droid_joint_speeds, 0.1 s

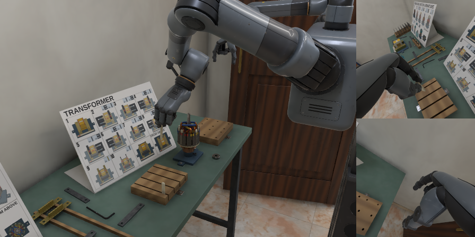R joints 116 117 -119 114 -96 50 -151, 499 -389 316, 0 0 -100, 99 -15 0, 50, tips 16 1 124, 28 91 126, 6 44 75, -13 40 66. L joints 116 60 -120 113 -98 81 -20, 494 197 244, 25 -8 -97, -10 -99 5, 0, tips 16 -38 123, 24 -52 125, 6 -45 64, -14 -42 57. Torso joints 726. Base. Camera 16 1016 704, 41 -81 -42, -89 -46 0

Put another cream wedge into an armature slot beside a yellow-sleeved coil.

[0.00, 0.00, -0.01, 0.00, 0.00, -0.01, -0.01, 0.48, 0.000, 0.000, 0.000, 0.000, 0.000, 0.000, 0.000, 0.000, 0.000, 0.000, 0.000, 0.000, 0.18, 0.01, 0.00, 0.38, -0.44, -0.53, -0.71, 1.00, 0.000, 0.000, 0.000, 0.000, 0.000, 0.000, 0.000, 0.000, 0.000, 0.000, 0.000, 0.000, 0.002, 0.000, 0.000, 0.00]
